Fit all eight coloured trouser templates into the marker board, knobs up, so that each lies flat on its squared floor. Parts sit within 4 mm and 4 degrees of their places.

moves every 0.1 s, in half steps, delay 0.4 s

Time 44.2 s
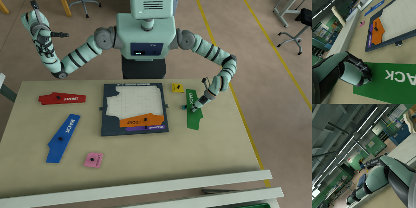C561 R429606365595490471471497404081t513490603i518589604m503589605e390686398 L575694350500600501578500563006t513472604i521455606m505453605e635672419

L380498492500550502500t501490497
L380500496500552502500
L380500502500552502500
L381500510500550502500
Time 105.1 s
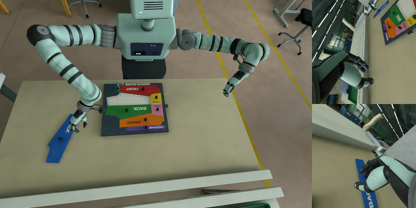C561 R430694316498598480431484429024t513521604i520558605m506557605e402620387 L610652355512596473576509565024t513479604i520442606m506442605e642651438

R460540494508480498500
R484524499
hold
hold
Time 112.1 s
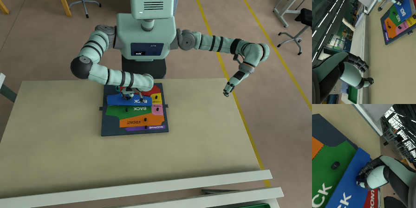C561 R485704370500600503401500515006t512529604i520548605m505547605e443632362 L611652355512596473576509565024t513479604i520442606m506442605e642651438

R498504504
R494500508
R491500512
R491498514
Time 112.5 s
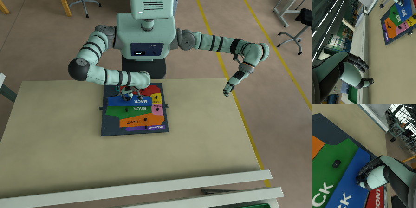C561 R485708370508599493401509514006t512529604i520548605m505547605e440635362 L610652355512596473576509565024t513479604i520442606m506442605e642651438

R491498512
R491498512500498500500
R492498510
R490498506502498500500
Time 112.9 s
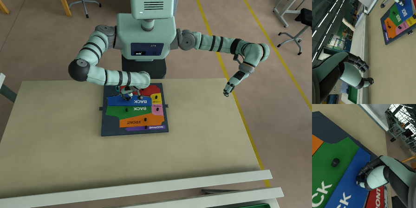C561 R484709372508599493401509514006t512529604i520548605m505547605e440636361 L611652355512596473576509565024t513479604i520442606m506442605e642651437

R488498503504498502500
R492500502510496504500
R496504502512498507500t501508498i499496499m500499499
R496504502508500504500t500503499i500499500m500501500
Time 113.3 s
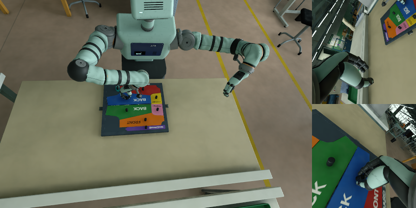C561 R483709373508599493401509513006t512528604i520548605m505546605e439636362 L611652355512596473576509565024t513479604i520442606m506442605e642651438

Rt499500500i500501500
Rt500499500i500502500m500502501
Rt500499500i500503500m500503501
Rt500499499i500504500m500504500
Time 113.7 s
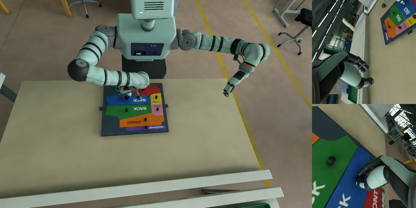C561 R482710373505600500401505512007t513526605i520547605m505545604e440636361 L611652355512596473576509565024t513479604i520442606m506442605e642651438

Rt500496499i500507500m500508500
Rt500495499i500507500m500509500
hold
Rt500499500
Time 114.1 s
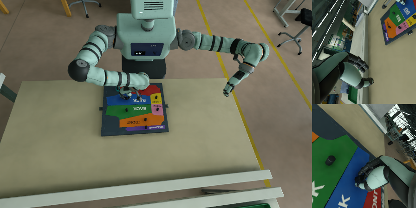C561 R482711374505600501401504512013t513523605i520549605m505547605e439636361 L610652355512596473576509565024t513479604i520442606m506442605e642651437

Rt500502500
Ri500501500m501501500
hold
hold
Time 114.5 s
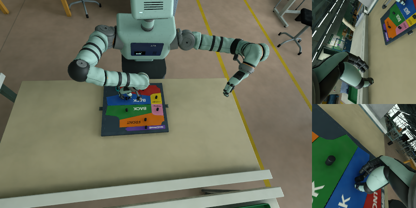C561 R482711373504600501401504512025t513519604i520557605m505556605e439636361 L611652355512596473576509565024t513479604i520442606m506442605e642651437

R496466500
R490434494498502500500
R467430470496508500500
R443436445492512500500
R429438435488514501500
R425438434488516501500
